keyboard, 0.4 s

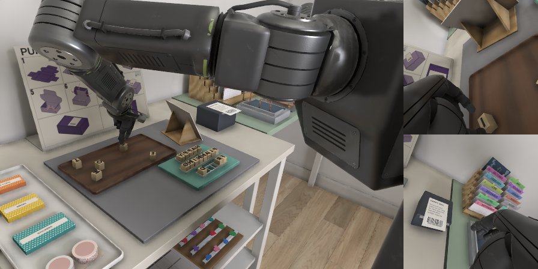R 251 224 964, 0 100 0, -37 0 93, 81, tips 13 -10 103, 18 89 104, 3 90 105, -11 90 102, -24 88 86. L -195 417 802, -20 98 3, -17 -1 -98, 14, tips 12 -21 104, 13 -58 105, 5 -37 62, -9 -34 55, -18 -33 50. Base. Camera 1275, 4 43 90, 100 -9 0

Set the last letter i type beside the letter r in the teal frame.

L> x1
